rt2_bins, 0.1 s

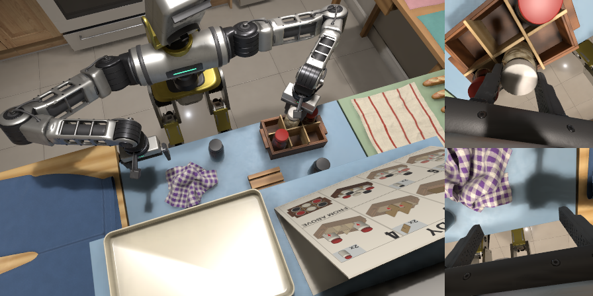R 327 -187 981, 0 0 -100, 0 -100 0, 110. L 286 331 948, 1 -1 -100, -74 -67 0, 46. Base. Camera 713 -22 1849, -38 7 -92, 28 96 -4

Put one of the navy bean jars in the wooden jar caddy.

0 128 128 128 128 128 128 0 128 128 126 128 128 128 171 128 128 128
